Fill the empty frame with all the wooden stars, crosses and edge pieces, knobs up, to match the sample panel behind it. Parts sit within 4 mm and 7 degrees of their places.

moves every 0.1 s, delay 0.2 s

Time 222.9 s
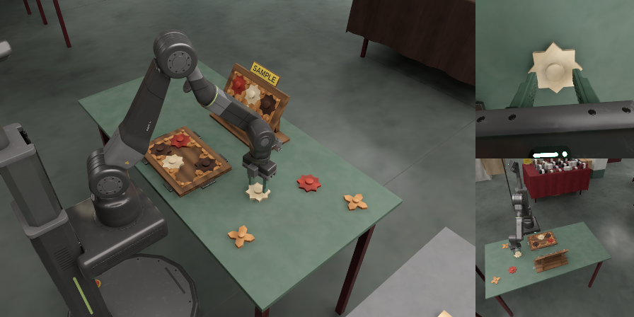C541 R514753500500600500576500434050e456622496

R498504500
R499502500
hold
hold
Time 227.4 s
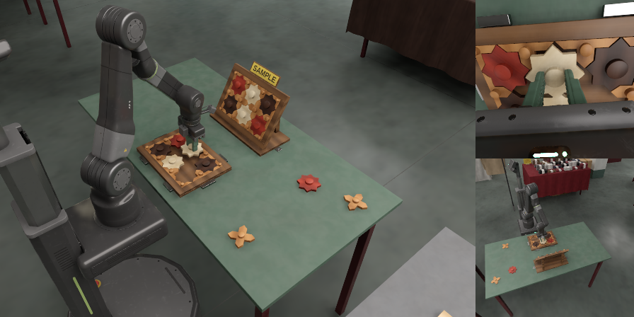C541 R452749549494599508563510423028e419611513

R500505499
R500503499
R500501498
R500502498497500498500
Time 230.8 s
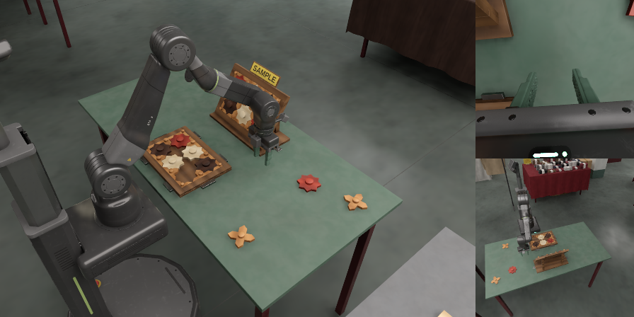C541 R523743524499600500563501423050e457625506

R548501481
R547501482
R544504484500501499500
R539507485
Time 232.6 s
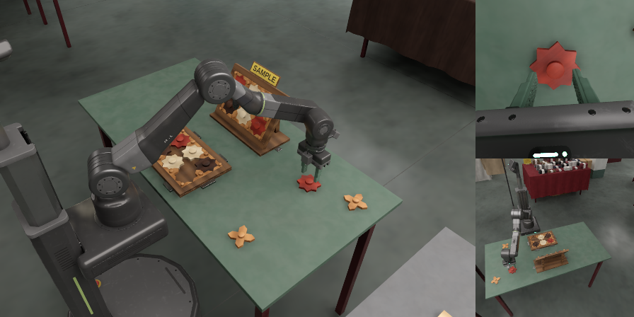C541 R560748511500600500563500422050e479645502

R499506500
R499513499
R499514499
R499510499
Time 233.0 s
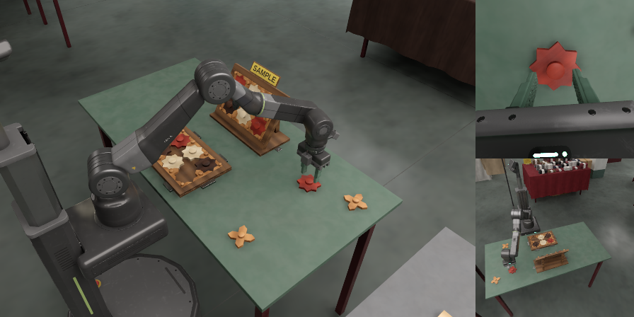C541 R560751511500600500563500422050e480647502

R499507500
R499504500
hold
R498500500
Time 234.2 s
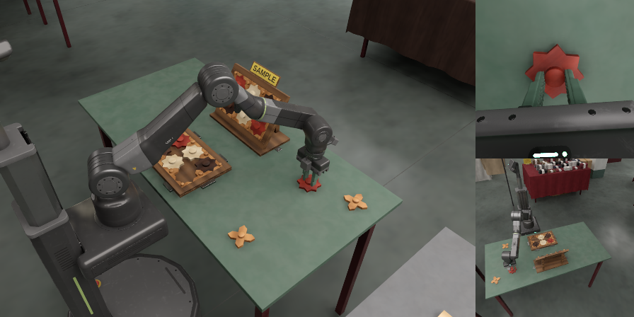C541 R560755511500600500563500422028e481649502

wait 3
R498486500
R496473500
R483467501
R468469502501499500500
R456477504501498499500
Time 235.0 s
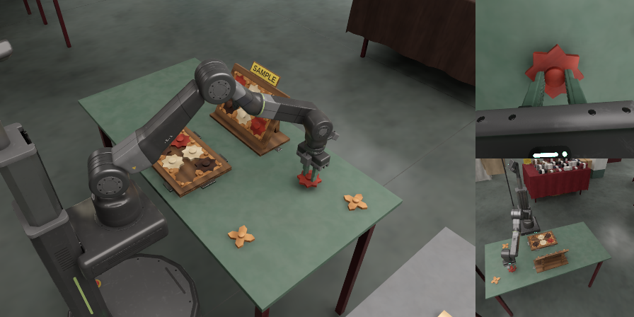C541 R556745511500600501563500422028e477642501

R449487504501497500500
R446495504501497500500
R446498504502498500500
R445499505502498500500
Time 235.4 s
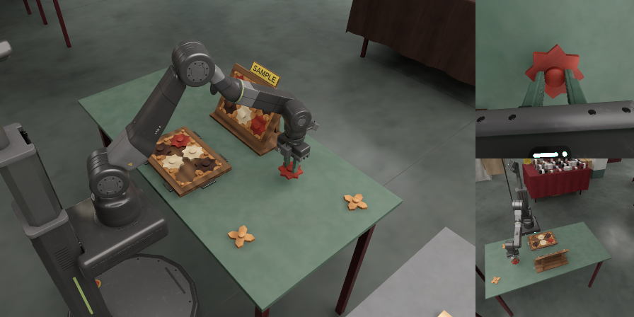C541 R537740512501600502566501425028e462627500

R446498504502498500500
R446498504501498500500
R446499504501498500500
R446500504502497500500
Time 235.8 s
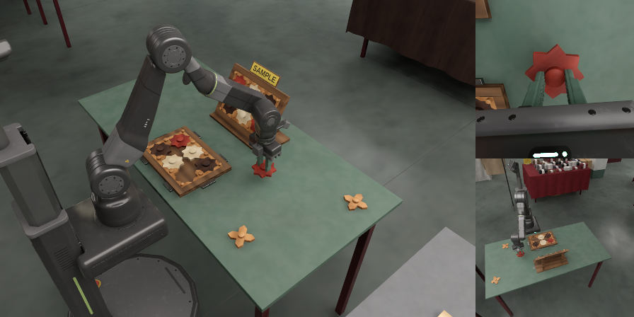C541 R510740514502600505568503427028e447617498

R446499504
R445499504502498500500
R445499504502497500500
R446499503502497501500
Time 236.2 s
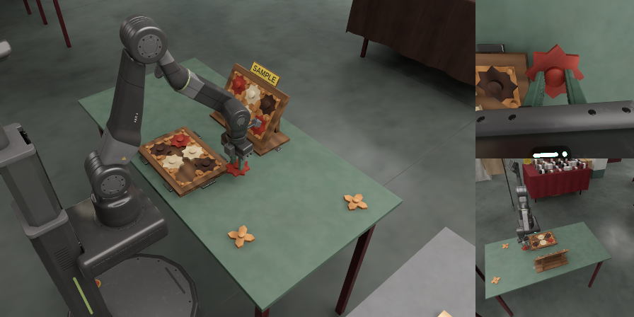C541 R487740516502600508571504429028e432610496

R447499504502498501500
R446501504502498500500
R447503504502498500500
R451507503502498500500
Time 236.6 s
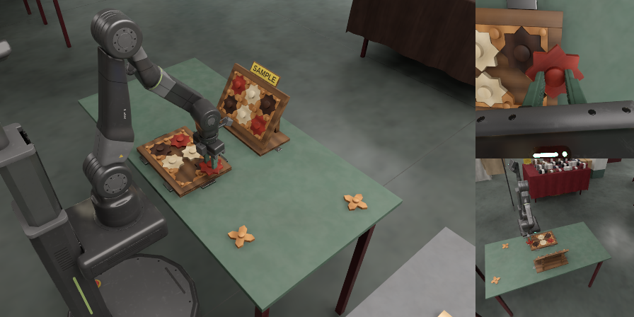C541 R466740517502599510573506432028e417605492

R458512503501498501500
R474516502
R489516501
R498510501501500500500
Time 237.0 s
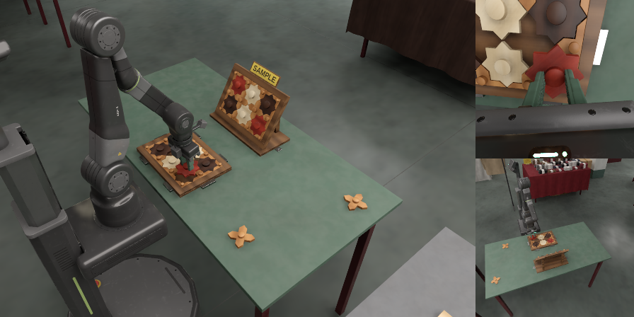C541 R448746518501599512575507434028e411604492

hold
hold
R500500500
hold
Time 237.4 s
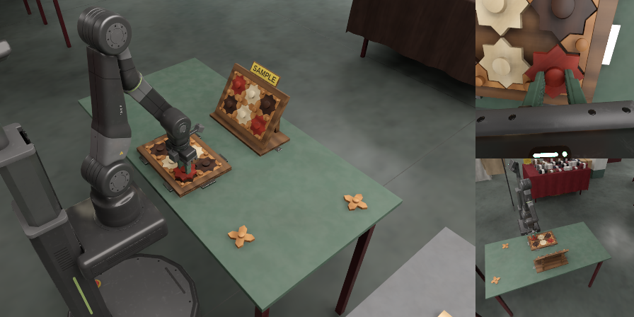C541 R448748518501599512575507434028e413605494

R499502499
R499504499
R500505500
R500505500
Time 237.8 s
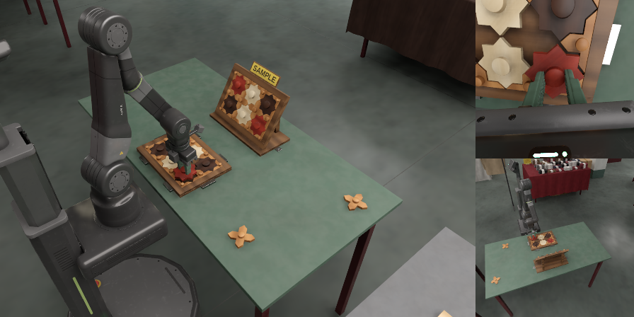C541 R448749518501599512575507434028e414605496

R500503498
R499502496499500500500
R500502498495500500500
R500503499491500501500
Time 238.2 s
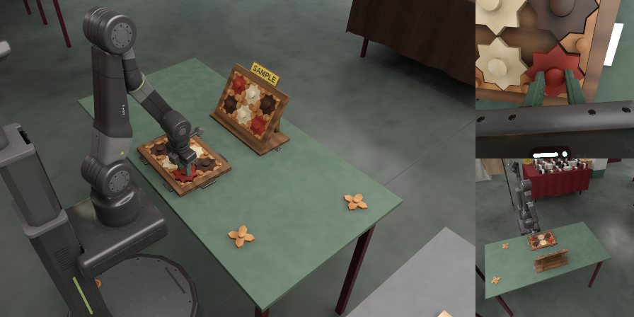C541 R448751517502599511574506434028e416606497

R499504500492500501500
R499505500494500501500
R499504500
R499504500499500501512
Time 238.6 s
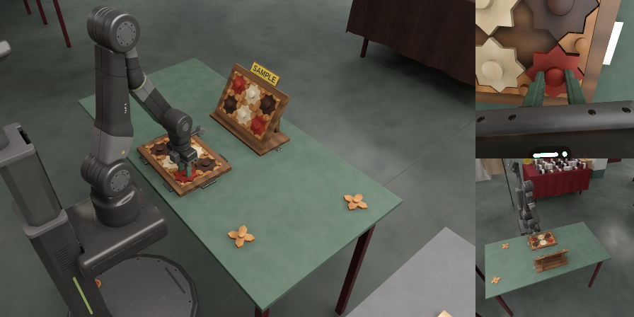C541 R448753517500600500574500433028e417607503

R499502499
hold
hold
hold
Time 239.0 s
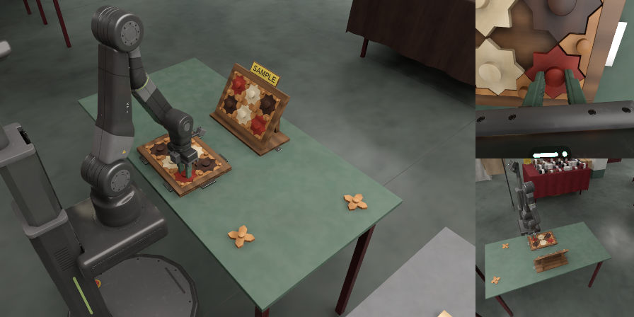C541 R448753517500600500574500433036e418608504

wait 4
R500500500
hold
R501501499
hold
R500500500
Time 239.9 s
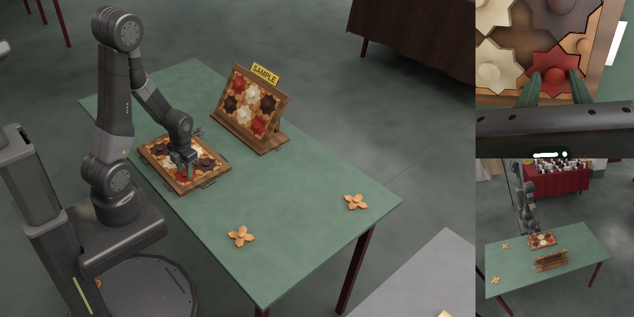C541 R448754517500600500574500433040e419608504

hold
R500497500
R501487498
R504477493500500500503
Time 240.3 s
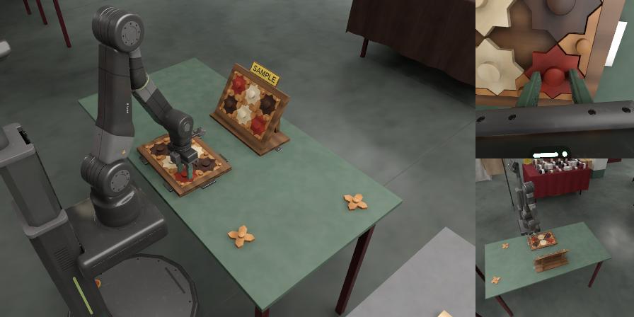C541 R448753517500600500575500433040e418608504

R514476480
R524481468500501500500
R530489460500502500500
R532495457
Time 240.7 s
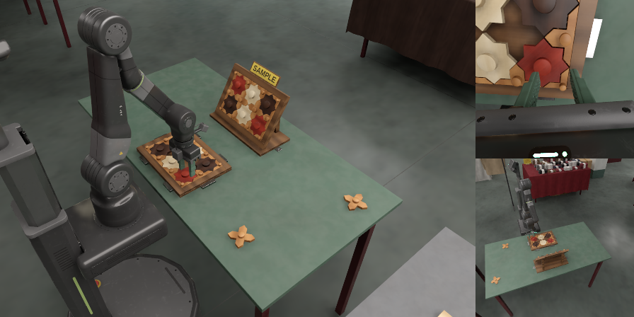C541 R454744509499600500574501433043e413604491

R533499456499501499500
R533500456499502499500
R532500456
R533500456499501500500
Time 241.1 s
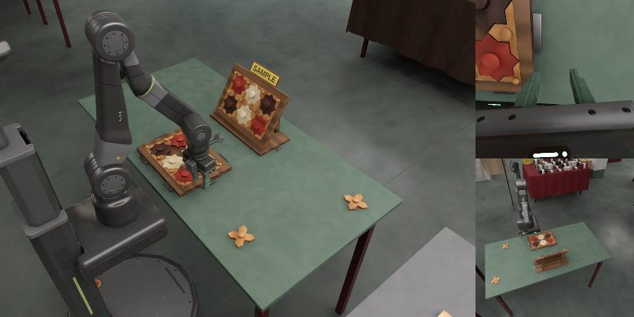C541 R469743491500600501572501431043e420605486

R533501456499501500500
R533501456499502500500
R533501456
R532502456499501499500
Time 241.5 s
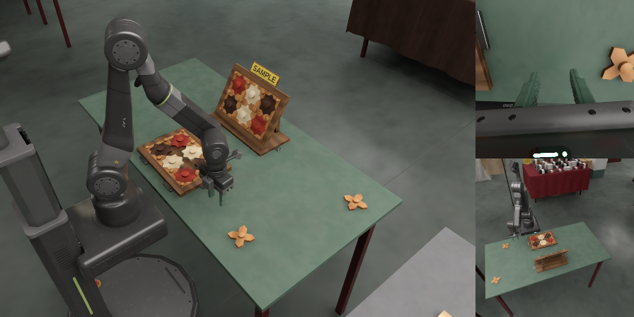C541 R483743472499600501571501429043e432608480

R530505459499501499500
R527508464499501500500
R518512475499501500500
R509514487
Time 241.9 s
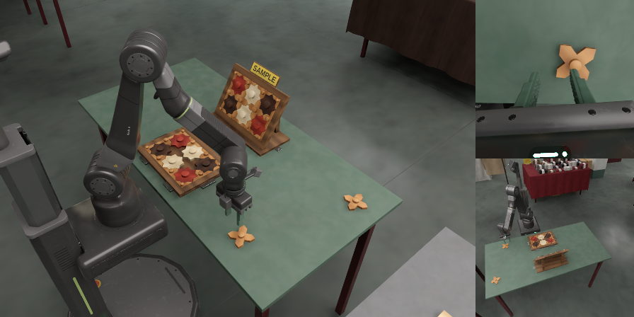C541 R498745453499600501570501428043e444612473

R503509496
hold
R499500500
hold
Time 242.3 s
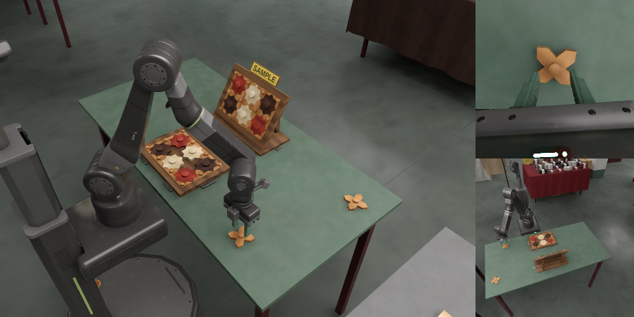C541 R499748451500600500569501428043e449615471

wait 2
R499499501
R498499502
hold
R499499501
hold
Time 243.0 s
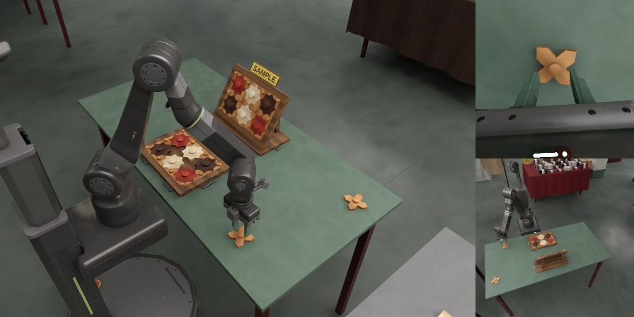C541 R499748451500600500569500428043e448615471

hold
R500506500
R500513500
R500514500
R500511500
